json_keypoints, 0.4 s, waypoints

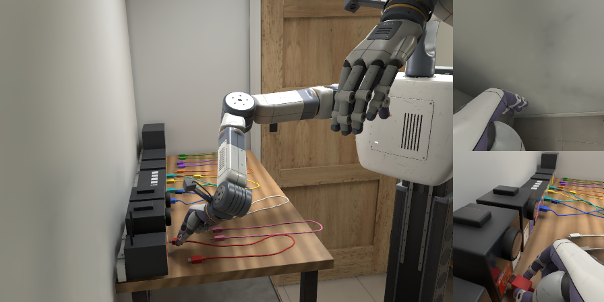R 634 -311 40, 49 -31 -82, -52 -85 1, 7, tips 20 32 125, 15 63 126, 7 45 62, -10 43 56, -22 42 51. L 602 170 432, 0 0 -100, -100 0 0, 96, tips 15 12 123, 21 -106 124, 4 -106 125, -13 -107 122, -28 -104 102. Base. Camera 1104 463 551, -61 -74 -29, -77 64 -2
{"right": {"points": [575.8, -273.3, 138.5, 641.0, -299.4, 40.2, 627.0, -322.0, 40.6], "thumb": [19.7, 32.3, 124.6], "index": [15.3, 62.7, 125.7], "middle": [6.9, 45.1, 61.9], "ring": [-10.2, 42.7, 55.7], "little": [-21.9, 42.0, 50.5]}, "left": {"points": [602.1, 169.9, 552.4, 544.0, 169.9, 432.4, 660.0, 169.9, 432.3], "thumb": [15.1, 12.0, 123.1], "index": [21.1, -105.7, 124.2], "middle": [4.0, -106.2, 125.3], "ring": [-12.5, -106.9, 121.5], "little": [-28.1, -104.4, 102.2]}, "base": [0.0, 0.0, 0.000]}

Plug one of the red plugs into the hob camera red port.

{"right": {"points": [570.4, -270.5, 138.3, 633.9, -299.4, 40.1, 623.5, -316.4, 40.4], "thumb": [19.1, 46.5, 120.6], "index": [17.2, 48.4, 121.5], "middle": [6.9, 45.1, 62.9], "ring": [-10.6, 42.2, 55.6], "little": [-21.4, 42.0, 50.4]}, "left": {"points": [601.6, 170.3, 552.6, 543.6, 170.2, 432.6, 659.6, 170.3, 432.5]}, "base": [-0.1, 0.0, 0.000]}
